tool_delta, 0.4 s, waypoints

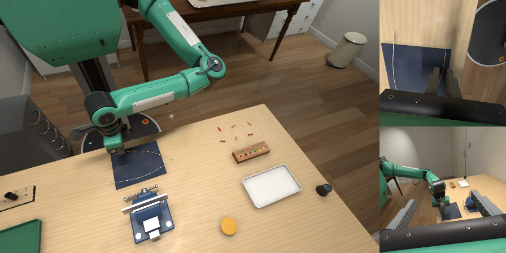R -489 271 216, 95 12 28, 29 -5 -96, 110. L -212 598 336, 0 100 0, -27 0 96, 14. Camera 632, 4 80 59, 100 -5 0

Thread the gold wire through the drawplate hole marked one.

R500500500500500500500 L501502522500501499500
